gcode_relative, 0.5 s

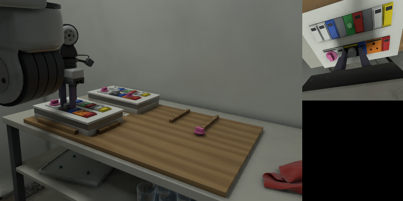R 504 305 83, 0 0 -100, 16 -99 0, 36. Base. Camera 59 -440 339, 73 62 -27, 66 -75 5

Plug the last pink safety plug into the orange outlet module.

G91 G1 X0.8 Y-1.2 Z13.0 A0.0 B0.0 C0.0 S22.5
